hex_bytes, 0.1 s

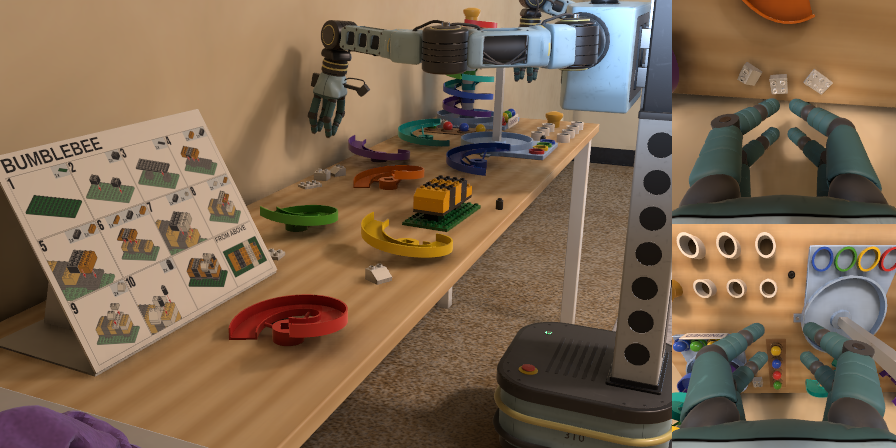R 548 303 2398, -2 100 0, -43 -1 -90, 40, tips 18 -28 131, 19 28 131, -19 27 131, -19 -27 131. L -28 365 1922, -17 98 8, -38 1 -92, 9, tips 18 13 131, 19 -12 131, -19 -13 131, -19 12 131. Base. Camera 492, 0 30 95, 100 0 0

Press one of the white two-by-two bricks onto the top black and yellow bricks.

8007FC802800800800A5F8008008008008008008008008008008008007DB7E18987FA7FE7DBEA7800800800800800800800800800800800800800800800
